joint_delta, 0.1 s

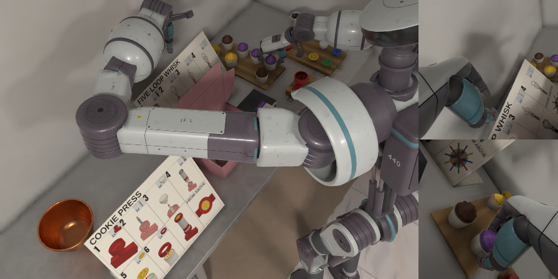R joints 56 40 -65 94 46 -45 -2, 728 -105 853, 21 -8 -97, 63 77 8, 33, tips 21 21 153, 21 94 154, 9 55 92. L joints 112 64 -104 106 73 -55 39, 716 324 1162, -1 0 -100, -99 16 1, 14, tips 22 -33 153, 23 -82 154, 9 -54 93. Torso joints 557. Base. Camera -413 601 2159, 56 -18 -81, -44 -89 -10

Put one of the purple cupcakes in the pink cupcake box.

R500500500500500500500496t500503500i500498500m500500499 L500500500500500500500501t500500500i500500500m500500500 B500500500
